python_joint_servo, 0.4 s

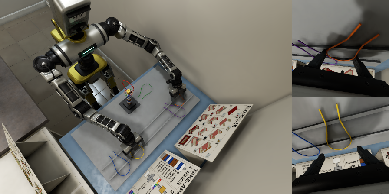R joints 54 3 -21 58 11 -80 17, 674 -161 67, 50 -1 -87, 2 100 0, 98. L joints 51 40 -46 68 59 -57 -3, 641 297 29, 55 -19 -81, 32 95 0, 80. Torso joints 460. Base. Camera 734 -232 984, -26 35 -90, 72 69 6
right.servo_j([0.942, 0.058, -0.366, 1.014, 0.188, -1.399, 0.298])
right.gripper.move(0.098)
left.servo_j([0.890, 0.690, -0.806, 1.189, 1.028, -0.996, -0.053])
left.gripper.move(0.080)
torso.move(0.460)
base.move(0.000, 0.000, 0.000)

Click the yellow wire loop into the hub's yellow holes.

left.servo_j([0.948, 0.755, -0.759, 1.352, 1.054, -1.115, 0.005])
left.gripper.move(0.070)
